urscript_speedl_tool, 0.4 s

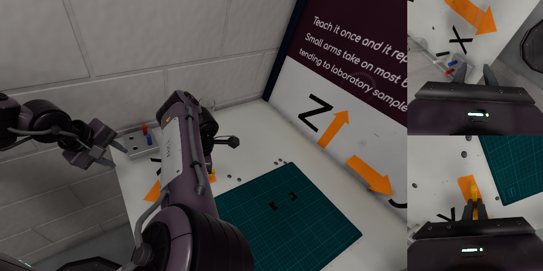R 38 526 347, 8 100 3, 12 2 -99, 10. L -203 459 339, 33 89 31, -55 45 -70, 38. Camera 1378, 6 72 69, 100 -9 0

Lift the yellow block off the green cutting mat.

speedl(in_tool([-0.116, -0.048, 0.007, 0.02, -0.03, -0.72]), a=5) # right
rq_move(255) # right
speedl(in_tool([0.036, 0.018, 0.001, 0.13, -0.01, -0.36]), a=5) # left
rq_move(166) # left
